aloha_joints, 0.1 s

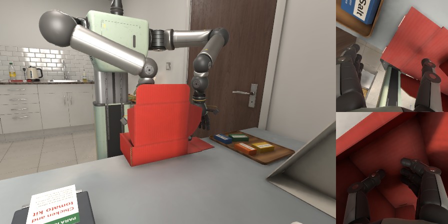R joints 82 11 -110 90 -69 -8 14, 473 -21 839, 0 0 -100, -90 44 0, 32, tips 0 -24 143, 23 27 145, 0 26 145, -23 25 145. L joints 95 41 -123 108 -66 -4 -92, 449 257 866, -7 8 -99, 40 -91 -10, 126, tips 0 76 145, 23 -74 146, 0 -74 147, -23 -74 146. Torso joints 799. Base. Camera 1074 -290 1146, -83 51 -22, 51 86 3
[1.651, 0.715, -2.154, 1.876, -1.149, -0.072, -1.598, 1.00, 0.000, 0.076, 0.145, 0.023, -0.074, 0.146, 0.000, -0.074, 0.147, -0.023, -0.074, 0.146, 1.431, 0.199, -1.914, 1.568, -1.200, -0.135, 0.252, 0.25, 0.000, -0.024, 0.143, 0.023, 0.027, 0.145, 0.000, 0.026, 0.145, -0.023, 0.025, 0.145, 0.799, 0.000, 0.000, 0.000]

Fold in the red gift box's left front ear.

[1.671, 0.830, -2.194, 2.057, -1.162, -0.215, -1.447, 1.00, 0.000, 0.076, 0.144, 0.023, -0.074, 0.146, 0.000, -0.074, 0.147, -0.023, -0.074, 0.146, 1.409, 0.192, -1.932, 1.543, -1.177, -0.152, 0.236, 0.30, 0.000, -0.029, 0.145, 0.023, 0.027, 0.146, 0.000, 0.028, 0.146, -0.023, 0.027, 0.146, 0.801, 0.000, 0.000, -0.001]
